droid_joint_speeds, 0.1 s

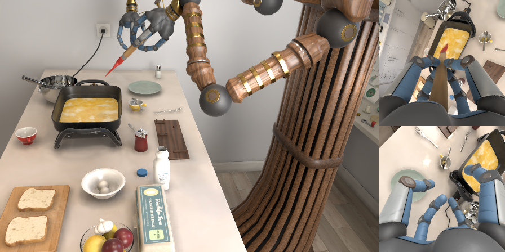R joints 77 96 -109 71 131 -78 -12, 621 -643 288, 4 47 -88, 100 -8 0, 55, tips 0 -37 179, 84 0 183, 0 37 179, 2 0 153. L joints 0 53 -53 117 22 -104 130, 654 -212 437, 62 -37 -70, -52 -86 -1, 20, tips 0 20 178, 20 0 179, 0 -20 178, -19 0 178. Torso joints 545. Base. Camera 854 1174 844, -27 -83 -49, -96 27 8

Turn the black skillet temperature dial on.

[0.00, 0.00, 0.00, 0.00, 0.00, 0.00, 0.00, 0.72, 0.000, 0.000, 0.000, 0.017, 0.000, -0.003, 0.000, 0.000, 0.000, 0.012, 0.000, -0.012, 0.00, 0.00, 0.00, 0.00, 0.00, 0.00, 0.00, 0.97, 0.000, 0.000, 0.000, 0.000, 0.000, 0.000, 0.000, 0.000, 0.000, 0.000, 0.000, 0.000, 0.000, -0.056, -0.201, 0.32]
